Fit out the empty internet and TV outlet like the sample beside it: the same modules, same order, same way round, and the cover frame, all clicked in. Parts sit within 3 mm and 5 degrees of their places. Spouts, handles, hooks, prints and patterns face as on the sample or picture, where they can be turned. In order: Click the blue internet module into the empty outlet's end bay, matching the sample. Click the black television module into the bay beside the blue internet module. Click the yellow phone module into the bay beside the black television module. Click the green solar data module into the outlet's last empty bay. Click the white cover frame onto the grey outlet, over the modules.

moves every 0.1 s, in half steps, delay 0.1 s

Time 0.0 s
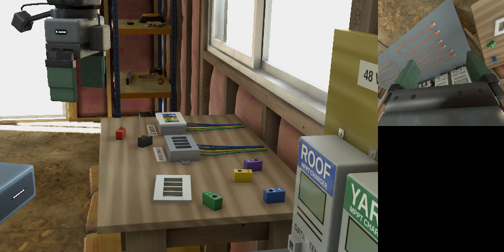C516 R458540428500600500519500598094e380480459

hold
B500500502
B500500509
B500500518
B500500529
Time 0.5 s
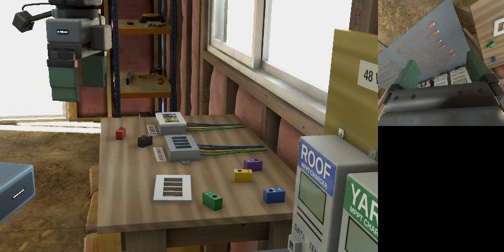C516 R459540431500600500517500599094e380480459

B500500537
R500500502 B500500545
B500500552
B500500559
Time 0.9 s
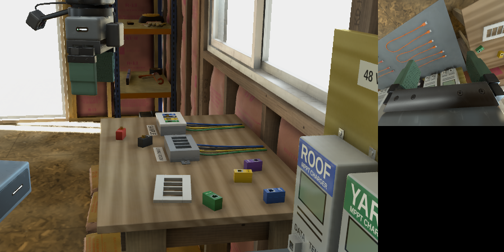C516 R463540444500600500504500600094e380480462

B500500565
B500500570
B500500575
R500500502 B500500579
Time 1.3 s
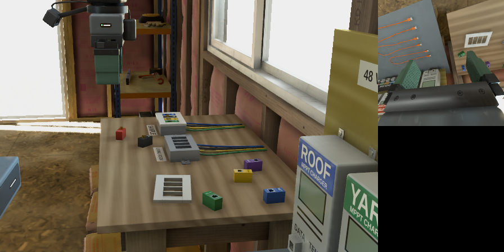C516 R465540466500600500484500599094e380480467

B500500582
B500500584
B500500584
B500500584
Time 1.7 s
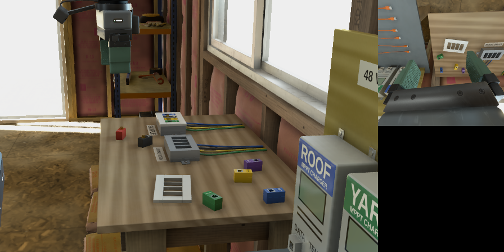C516 R461540493500600500461500592094e379480473

B500500583
B500500581
B500500577
B500500572
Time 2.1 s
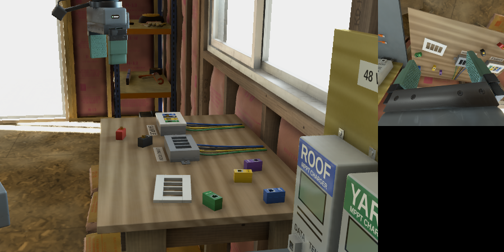C516 R451540516500600500440500580094e377480478

B500500567
R502500500 B500500561
B500500554
B500500546
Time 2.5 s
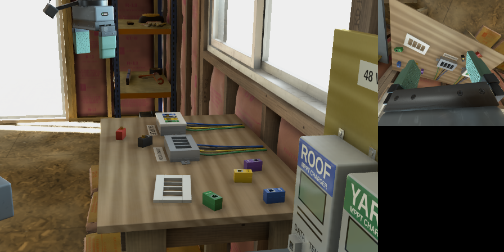C516 R441540533500600500426500567094e374480481

R500500498 B500500538
B500500530
B500500521
B500500512
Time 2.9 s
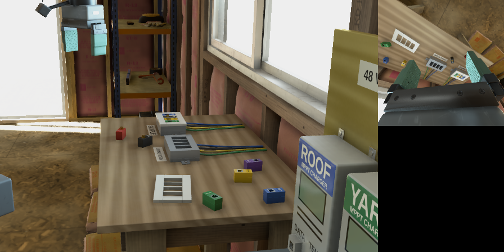C516 R434540541500600500420500560094e372480483

R502500498 B502500505
B511500504
R502500500 B525500508
B539500513
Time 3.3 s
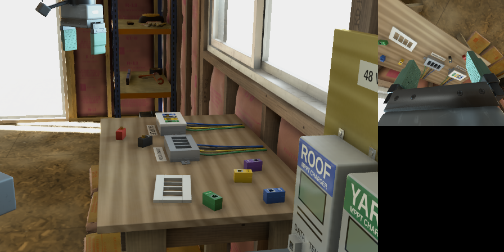C516 R435539545500600500419500559094e375480487

B550501518
B557501521
R500500502 B561501522
B560501520
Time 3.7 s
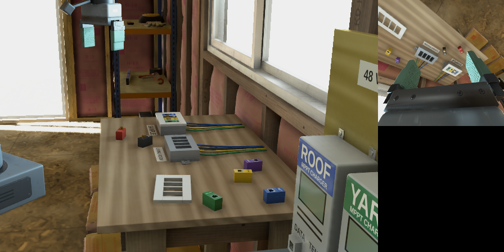C516 R444540569500600500416500554094e387480507

B556501520
B547501516
B536501512
B522500507
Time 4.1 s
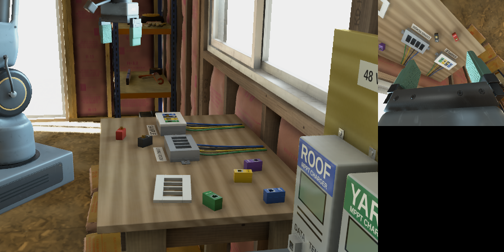C516 R451540590500600500413500550094e397480525

hold
hold
hold
hold
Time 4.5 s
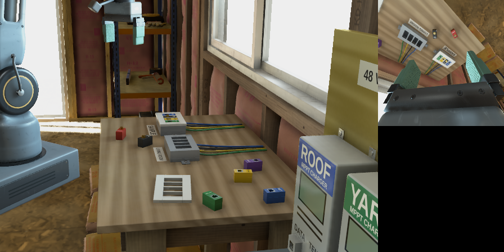C516 R451539592500600500413500549094e398480527

R509506493500506500462
R520512479500514500500
R541524462500528500500
R559534447500540500500
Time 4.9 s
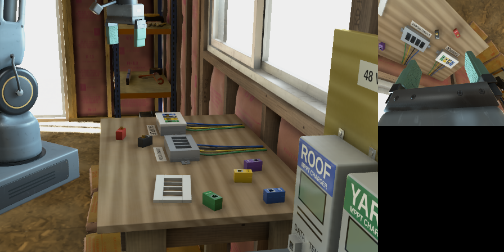C516 R456542588500600500419500558080e398480527

R574544431500550500500
R582550422500556500500
R586552419500560500500
R586554419498560500500
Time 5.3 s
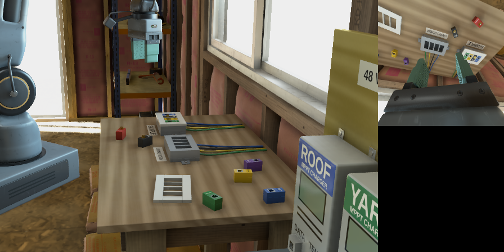C516 R473552572499600500448499585056e404481528

R586554419498560498500
R588552419498560498500
R588552417500560500500
R588552417500560500500
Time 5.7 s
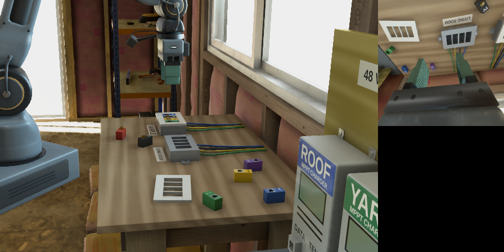C516 R492564555499600500490500599056e417484529

R588552419500560498500
R588552419498560498500
R588554419498560498500
R588554419498560500500
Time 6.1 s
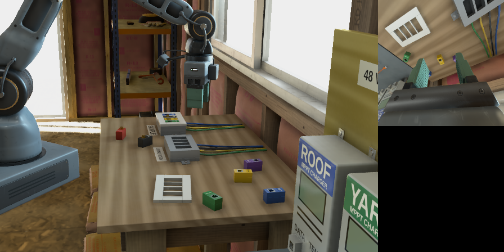C516 R510575538500600500533500594056e433491526

R588554419500560500500
R588554419500560498500
R586556419498560498500
R586558421498560498500
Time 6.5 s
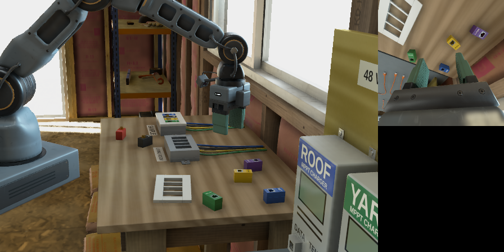C516 R529586521500600500571500571056e450505520

R586562423500558500500
R583566424500556500500
R574566433498550498500
R559562447498540498500
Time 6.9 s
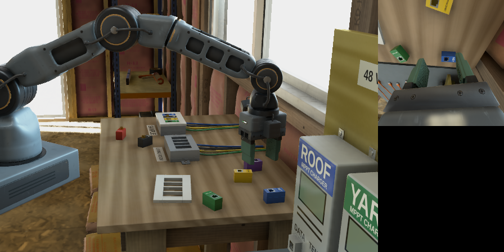C516 R546600505499600500593501537056e464528512

R538548468500526498500
R521536485500512498500
R509516495
hold
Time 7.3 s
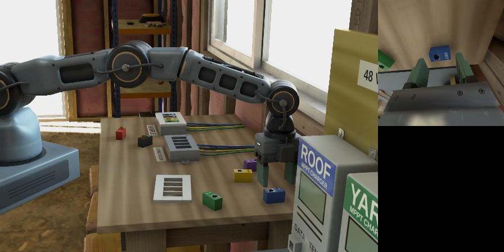C516 R551608500500600500597500525056e468542510

hold
R500500502
R500502502500502500500
R498504502
R495506503500502500500
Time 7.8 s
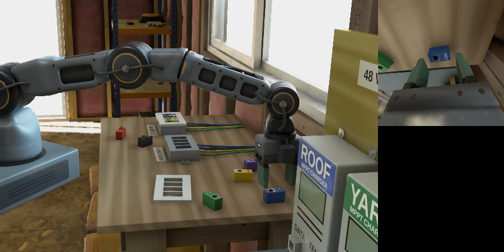C516 R551608501500600500597500525056e468541510

R497512504500502500500
R498516502
R498518502
R500518500
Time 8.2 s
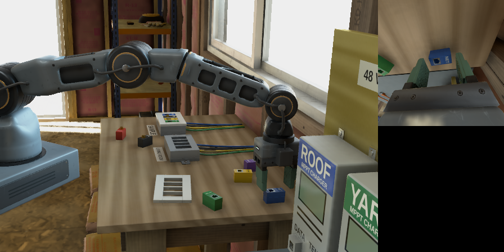C516 R550611501500600500597500524056e468541510

R500514500
R500510500500500500460
R500502500500500500460
R500500500500500500460
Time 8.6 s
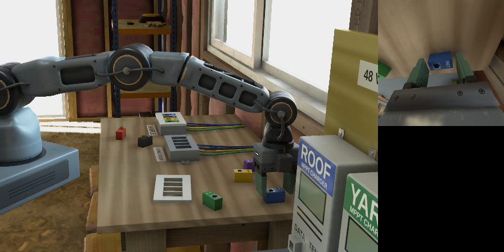C516 R550613501500600500597500524056e469543510

R500500500
R500500500500500500460
R500500500500500500490
R500498500500500500490
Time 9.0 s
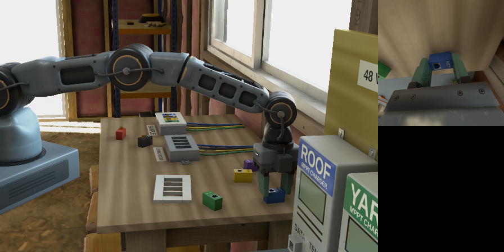C516 R550613501500600500597500524043e469543510

R500488500500500500490
R497472504
R492448515
R481432531
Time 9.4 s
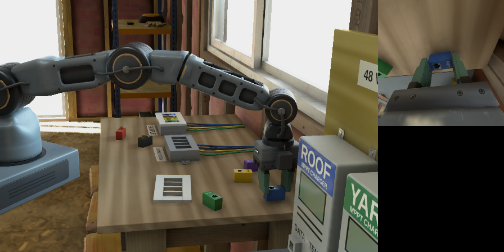C516 R550609502500600500597500524043e467538511

R462430557500502500500
R446442582
R437460599
R434476605500502502500
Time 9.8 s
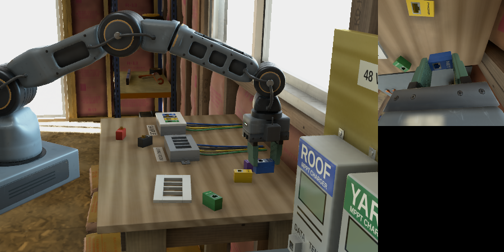C516 R541596515501600500597499523043e459517518

R432490604
R432496606
R432498606500502500500
R432500606
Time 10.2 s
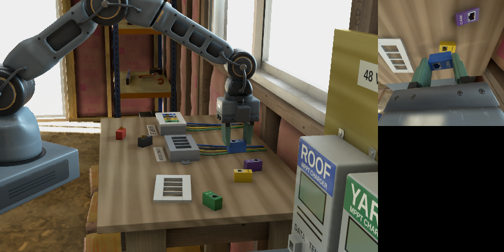C516 R527594537500600500598500522043e450505528

R432500606502502502500
R432500604502502502500
R432502604
R432504606500502500500
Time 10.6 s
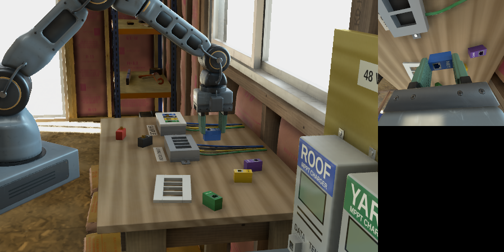C516 R512594560500600500598500520043e442500538

R434508607
R435514603
R443524590
R454530572502502500500
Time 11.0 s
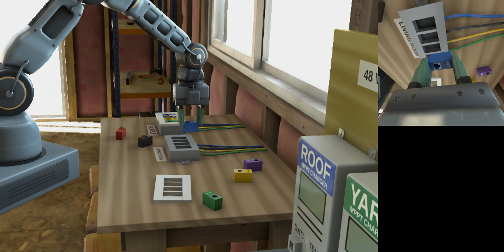C516 R497596582500600499598500520043e436499547

R473532544
R489526520
R497516506
hold
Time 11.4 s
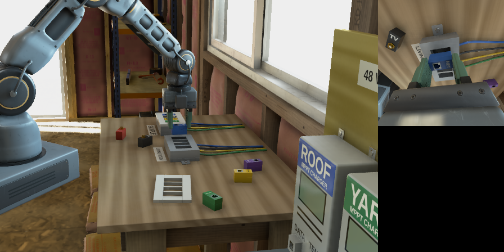C516 R492602590500600500598500519043e437501551

hold
R500500500
hold
R500502500
R502504498
R502514498
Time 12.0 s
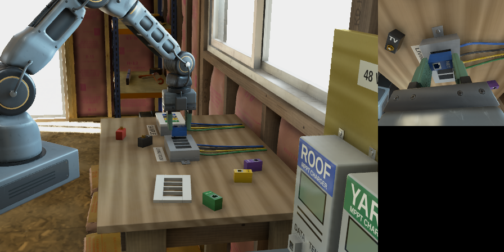C516 R492603590500600500598500519043e437501551

R500524498
R500526500
R500524500
R500524500
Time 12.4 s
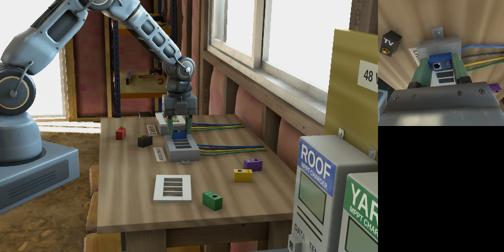C516 R492607590500600500598500519043e439503552

R500526500
R500526500
R500536500
R500538500
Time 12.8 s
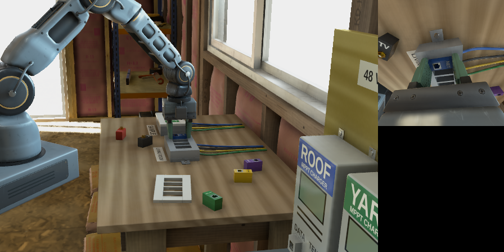C516 R492609590501600501598499519043e440504553

hold
hold
R500520500
R500506500498500502513
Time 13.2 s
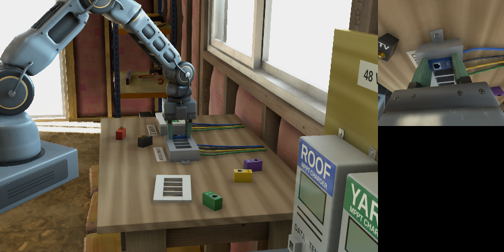C516 R492610590501600500598499519043e440504552

R500504500
hold
hold
hold
